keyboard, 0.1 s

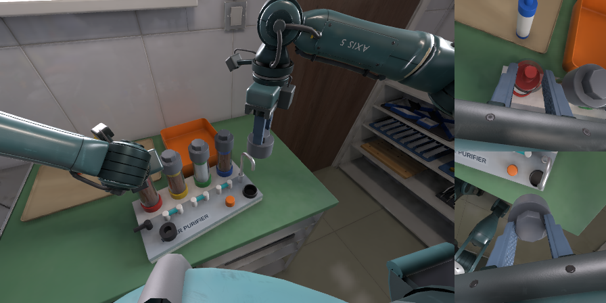R 77 262 341, 0 100 0, 46 0 89, 37. L -226 367 317, -35 74 57, 85 -1 53, 33. Base. Camera 1361, 0 68 73, 100 0 0

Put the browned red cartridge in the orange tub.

R> x10 L> f1 w1
